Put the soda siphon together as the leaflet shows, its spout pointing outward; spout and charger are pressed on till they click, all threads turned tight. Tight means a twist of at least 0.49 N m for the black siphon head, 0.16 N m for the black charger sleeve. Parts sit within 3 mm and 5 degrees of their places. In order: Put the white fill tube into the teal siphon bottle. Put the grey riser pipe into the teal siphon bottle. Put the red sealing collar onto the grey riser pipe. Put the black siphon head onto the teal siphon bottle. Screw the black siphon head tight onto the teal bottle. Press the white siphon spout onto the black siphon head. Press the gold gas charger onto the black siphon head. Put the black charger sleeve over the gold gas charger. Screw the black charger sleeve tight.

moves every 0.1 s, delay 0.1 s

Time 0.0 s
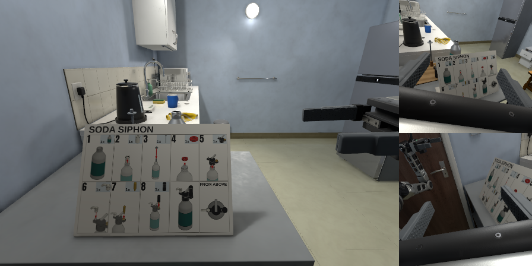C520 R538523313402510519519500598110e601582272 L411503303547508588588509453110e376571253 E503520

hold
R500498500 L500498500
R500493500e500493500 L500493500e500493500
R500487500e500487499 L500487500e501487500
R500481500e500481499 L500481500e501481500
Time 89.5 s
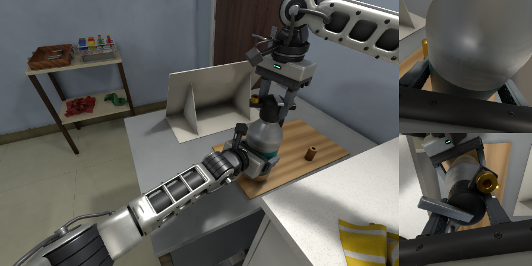C540 R544571352500600500462500593054e597530305 L547608355570534563567500425094e454584274 E485540

R501499500500559500500
R500499500500559500500
R500499500500559500500
R500499499500558500500e500495499
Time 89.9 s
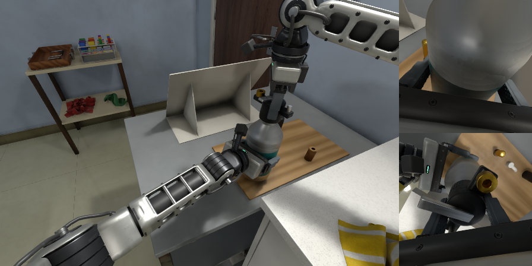C540 R544572352500600500556500583054e597530305 L547608355570534563566500425094e454584274 E485540

R500499499500559500500
R500499499500559500500
R500499500500559500500
R500499500500559500500
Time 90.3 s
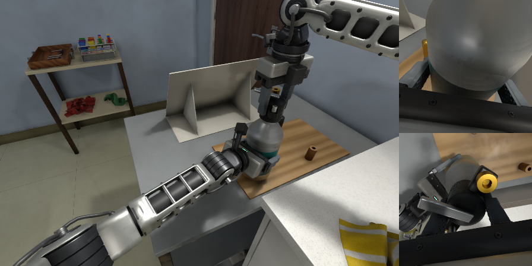C540 R544571352500600500598500521054e597528305 L547607355570534563567500425094e454584274 E485540

R500499500500559500500
R500499499500558500500
R500499499500558500500
R500499499500559500500e501496499
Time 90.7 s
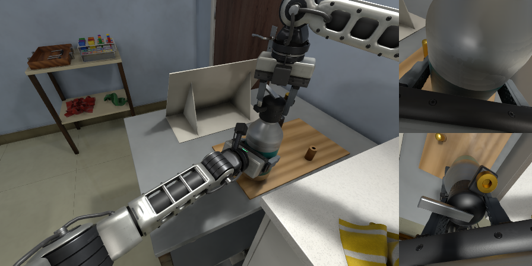C540 R544571352500600500579500439054e597528305 L547607355570534563567500425094e454584274 E485540

R500499500500558500500
R500499500500551500500
R500499500500543500500
R500499499500533500500
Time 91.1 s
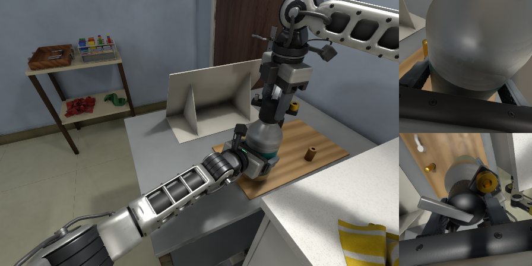C540 R544572352500600500512500401054e597528304 L547608355570534563567500425094e454584274 E485540

R500499499500524500500 L500500500500499500500
R500499500500514500500
R500499500500507500500
hold
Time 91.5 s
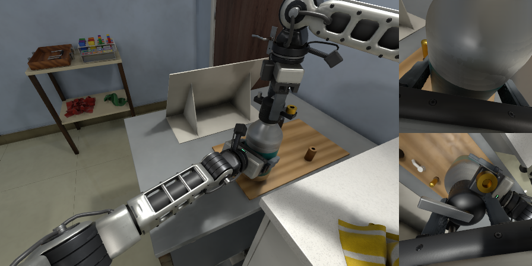C540 R544572352500600500485500401054e597528304 L547608355571534562565500424094e453583275 E485540

L500500501
R500499500500503500528
hold
hold
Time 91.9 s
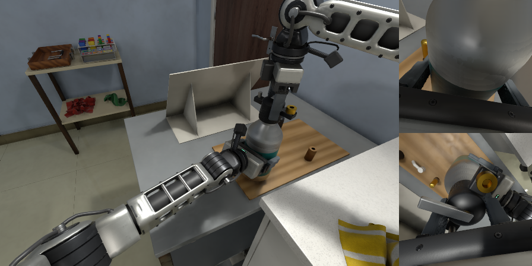C540 R544572352500600500483500401071e597528304 L547608355571534562566500425094e454584274 E485540

hold
R500498500
R500490500
R500481500
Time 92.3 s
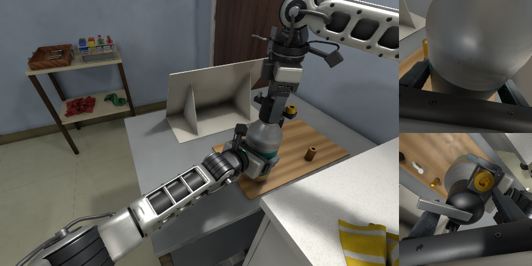C540 R544571352500600500482500402082e597527305 L547608355570534563567500426094e454585273 E485540

R500472500500498500500
R501465500500495499500e493484502
R503464502499487495500e489477502
R506467505499477492500e486470501
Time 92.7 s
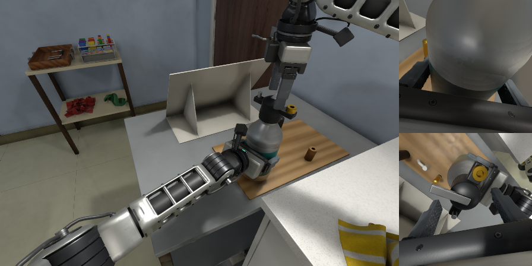C540 R545556353503600500491500400082e594520305 L547608355570534563567500426094e454584274 E485540

R510470514501468490500e485466499
R515474523503462488500e485467497
R519489533505458487500e489481499
R520505540507455487462e497498501
